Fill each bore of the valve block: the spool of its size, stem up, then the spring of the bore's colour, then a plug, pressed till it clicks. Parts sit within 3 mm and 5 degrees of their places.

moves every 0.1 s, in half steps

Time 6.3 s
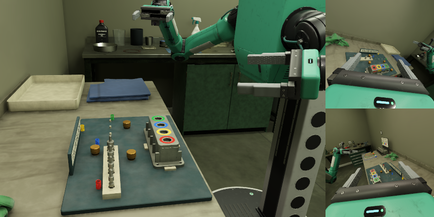C521 R486512508483513402402499517110e525559631 L540530387410513541536471589110e639595393

R502498501 L502498501500500500492
L490506505499498497500
L468516511498498493486
L441526521495494485500
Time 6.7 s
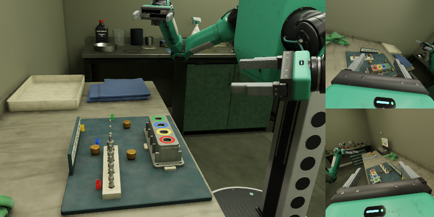C521 R486512508483513402402499517110e525559631 L535532389410517540534471589088e639594391

L418532525491490478488
L411532527489488472500
L413530527490488469488
L417526527489488466500
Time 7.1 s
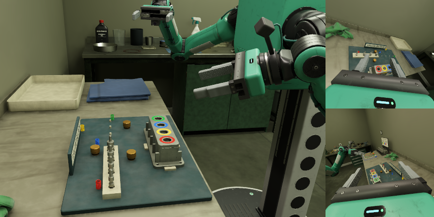C521 R486512508482513402402499517110e525559631 L518539394412535533523471593064e633583375

L421524524489486468490
L427522519489486468500
L431522519489486468500
L442518517490488471489e425362425
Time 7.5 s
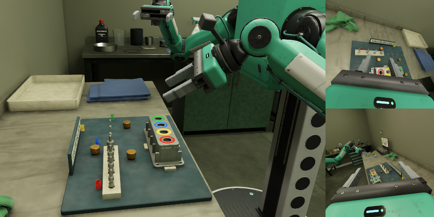C521 R486512508482513402402499518110e525559631 L500544399422560520506476597044e618559354

L456514509491490478500e438384449
L467512503494490481500e438444477
L469512503496492483490e422508503
L455516511495490479500e386554526
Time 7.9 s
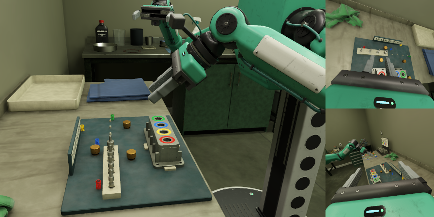C521 R487512508483513402402499517110e525559631 L491547400431571513497480598033e604545348

L441524516491488473493e357558540
L430530521489488468500
L432534522489488468500
L434546522489488468500
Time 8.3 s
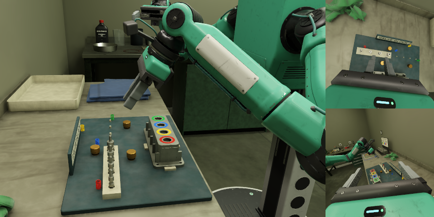C521 R486512508483513402402499517110e525559631 L477555405448586502485489598026e575554357

L437562519490486471500
L449576515491488473500
L464586510492490476500
L482574504495494485500
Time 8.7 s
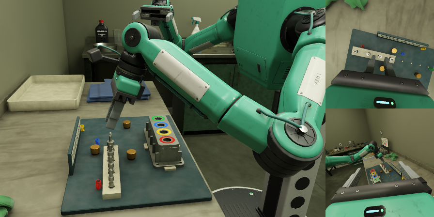C521 R486512508483513402402499517110e525559632 L467569408465593494477498597026e558558367

L493552502498496495500
L500528500498498499500
L504510501
hold
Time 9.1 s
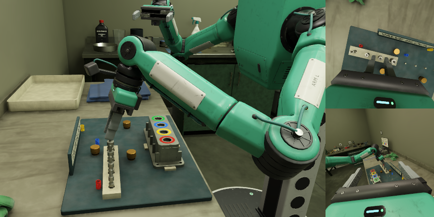C521 R486512508483513402402499517110e525559632 L466577408468594492475500597026e558560368

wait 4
L503496499
hold
hold
hold
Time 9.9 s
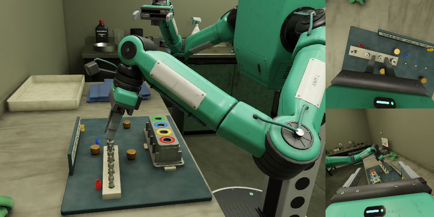C521 R486512508483513402402499517110e525559632 L466577408468594492475500597026e558560368

L502510505
L501522509
L499532508
L500532506
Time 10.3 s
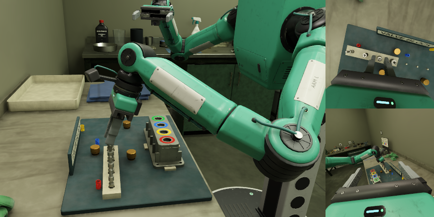C521 R486512508483513402402499517110e525559632 L466582409468594492475500597026e559562369

L500528504
L501520503
L502510501
hold
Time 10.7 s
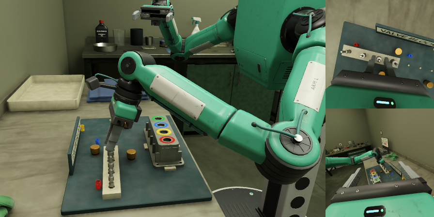C521 R486512508483513402402499517110e525559632 L466586410468594492475500597026e560563369

hold
L502498501500500500474
hold
hold
hold
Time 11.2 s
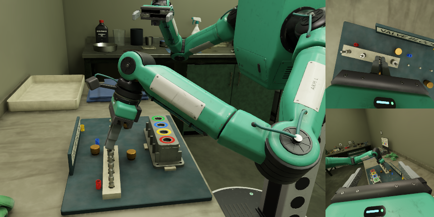C521 R486512508483513402402499517110e525559632 L466586410468594492475500597006e560563369

hold
hold
L502476501
L506452500
L519428505
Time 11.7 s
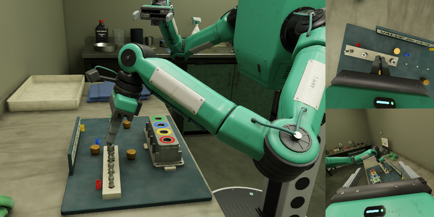C521 R486512508483513402402499517110e525559632 L466581410468594492475500597006e559562369

L541416511e496456477
L565422516e514440458
L585440519e529440451
L599464522501502498500e542444452
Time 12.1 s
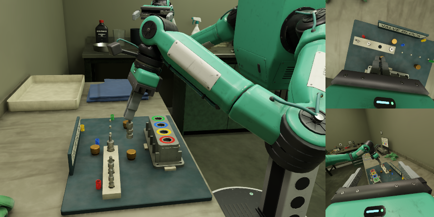C521 R486512508483513402402499517110e525559632 L478566413467594491475501597006e561551362

L602478523e547460460
L598494524e547480471
L590506523503500499500e544494480
L565514516
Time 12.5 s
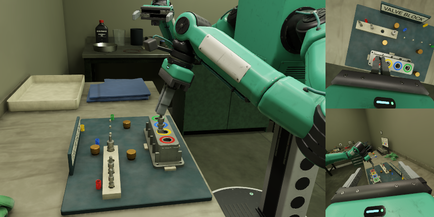C521 R486512508483513402402499517110e525559632 L499564418467594492476500597006e571545355

L540518508501500498500
L518514504
hold
hold
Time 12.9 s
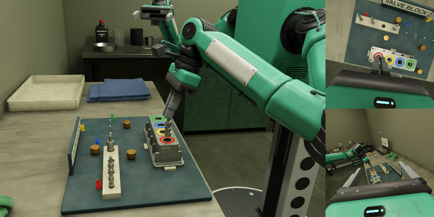C521 R486512508483513402402499517110e525559631 L502567418468594492476500597006e575546354

hold
L503510499
L501522498
L501528498
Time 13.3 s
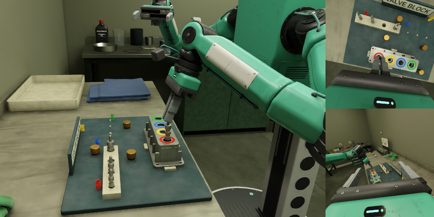C521 R486512508483513402402499517110e525559631 L502570418468594492476500597006e576547353

L502530501
L502538501
L502546501
L503542499
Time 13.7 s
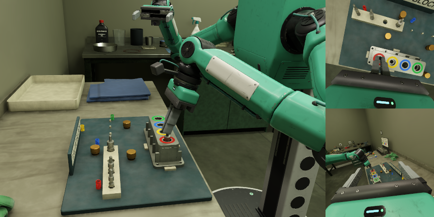C521 R486512508483513402402499517110e525559632 L502578418468594492476500597006e578549354

L504534501
L502518501
hold
hold
hold
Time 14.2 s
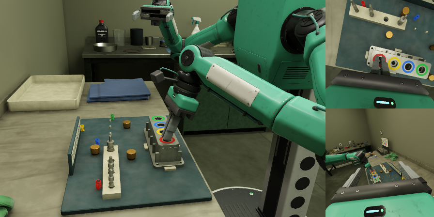C521 R486512508483513402402499517110e525559632 L502583418468594492476500597006e580550354

L502498501500500500511
hold
hold
hold
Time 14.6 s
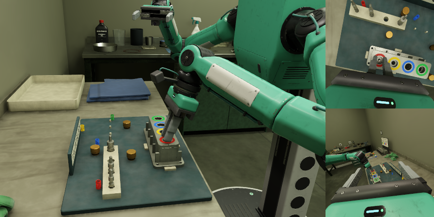C521 R486512508483513402402499517110e525559631 L502583418468594492476500597017e580550354

L502486501
L501468498
L489450485500498500503
L470436465500496500500
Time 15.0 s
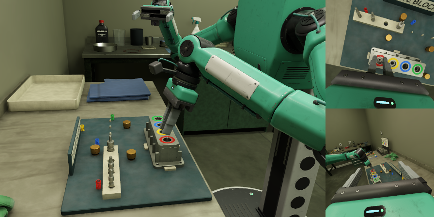C521 R486512508483513402402499517110e525559631 L500575416468594492475500597020e579549353

L454440446500492500504
L444456434500490500500
L437474427499488502503
L434488424499488502500
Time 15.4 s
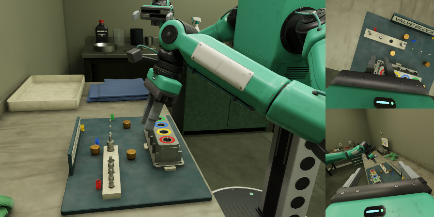C521 R486512508483513402402499517110e525559631 L488567402469594490468500595025e576545353

L433500424499488502500
L434512424499488502500
L440526431499490502500
L450538439497492501500
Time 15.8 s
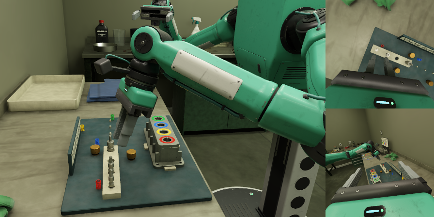C521 R486512508483513402402499517110e525559632 L474571386469594488461500592025e573545354

L465544457497494501500
L481538478
L494526493
hold
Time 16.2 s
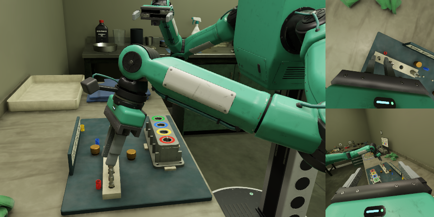C521 R486512508483513402402499517110e525559632 L470578382470594486459500591025e572547355

L502502501
hold
L502498501
L502506501
L501520503
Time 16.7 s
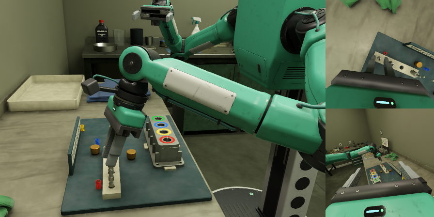C521 R486512508483513402402499517110e525559632 L470579382469594486459500591025e572547355

L501532503
L503532503
L503520503
L502508501
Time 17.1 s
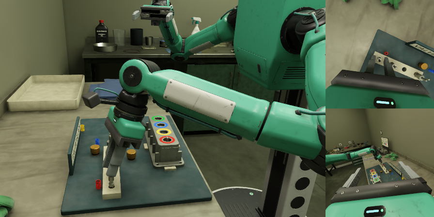C521 R486512508483513402402499517110e525559632 L470585382469594486459500591025e573549356

L502500501
hold
L502498501500500500475
hold
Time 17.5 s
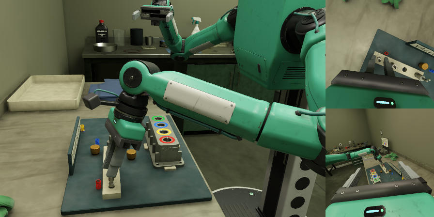C521 R486512508483513402402499517110e525559632 L470586382469594486459500591015e573550356

hold
hold
hold
hold
L502476501
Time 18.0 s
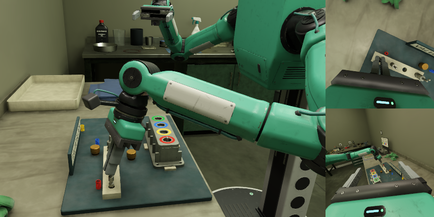C521 R486512508483513402402499517110e525559632 L470586382469594486459500591006e573549356

L503452503
L509428516500502500500
L520418533500506500500
L532420551500510500500
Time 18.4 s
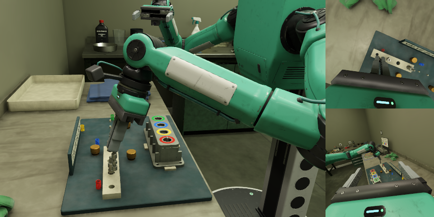C521 R486512508483513402402499517110e525559632 L473571387469594487462500592006e571546355

L543436567500512500500
L550456578501514498500
L553468586501516498500
L554480589501518498500
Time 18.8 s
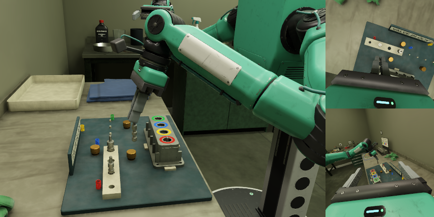C521 R486512508483513402402499517110e525559632 L482562401468594490471500596006e570544355

L556490589500518500500
L558500590502518501500
L556508589503516499500e485500507
L553518582501512498500e483494504
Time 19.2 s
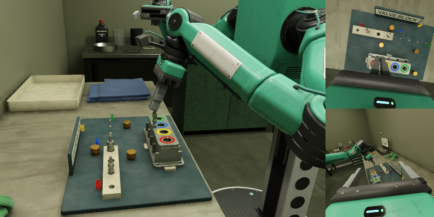C521 R486512508483513402402499517110e525559632 L493562419467594494483500598006e568545356

L544524570501510498500e482500508
L531528548
L516526525
L508518512
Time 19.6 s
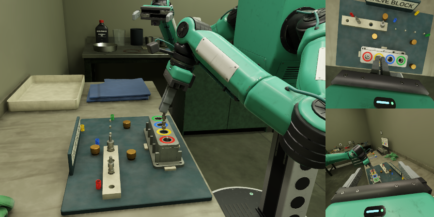C521 R486512508483513402402499517110e525559632 L500568430467594496487500599006e565546358

hold
hold
hold
L503508499
L503520497
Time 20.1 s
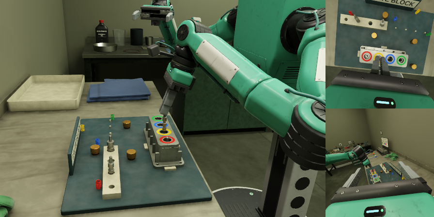C521 R486512508483513402402499517110e525559632 L500569430467594496487500599006e566547358

L503526499
L502528501
L502536501499502502500
L502542501
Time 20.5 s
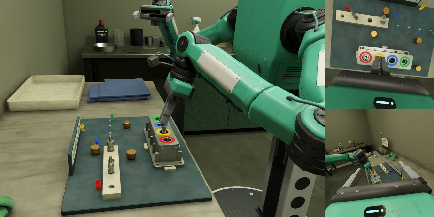C521 R486512508483513402402499517110e525559632 L500576430467594496487500599006e568549358

L503538499
L503528499
L502514501
hold
